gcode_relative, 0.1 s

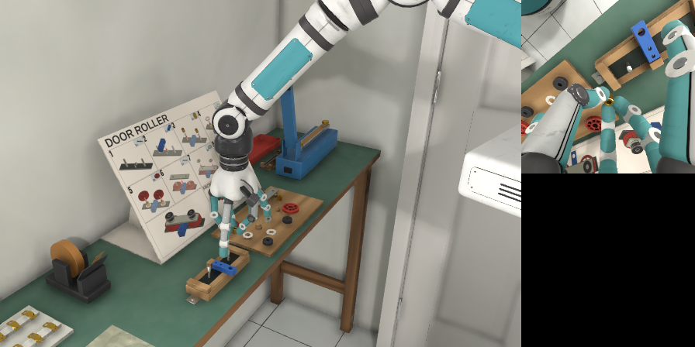R 565 361 72, 0 0 -100, 95 30 -1, 8, tips 0 -11 147, 90 -29 145, 8 10 147, -7 10 147, -90 -29 145. Camera -153 959 665, 65 -61 -44, -68 -73 1

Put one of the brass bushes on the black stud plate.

G91 G1 X-8.5 Y22.7 Z0.3 A0.0 B0.0 C0.0 S0.0
